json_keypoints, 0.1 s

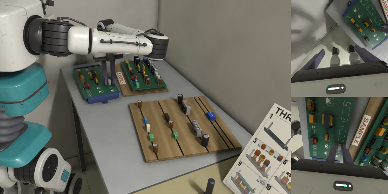R 396 -255 43, 0 0 -100, 61 -80 0, 24. L 345 22 177, 0 0 -100, 0 -100 0, 128. Base. Camera -607 -643 643, 82 17 -54, 23 -97 3
{"right": {"points": [396.6, -254.9, 162.8, 383.2, -237.7, 42.8, 409.6, -272.5, 42.9]}, "left": {"points": [345.2, 21.4, 296.6, 345.1, -52.0, 176.3, 345.6, 96.0, 177.0]}, "base": [0.0, 0.0, 0.000]}

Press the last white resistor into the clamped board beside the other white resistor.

{"right": {"points": [396.5, -255.0, 170.9, 383.2, -237.8, 50.9, 409.7, -272.6, 51.0]}, "left": {"points": [345.3, 21.4, 296.3, 345.1, -52.1, 176.0, 345.6, 95.9, 176.6]}}
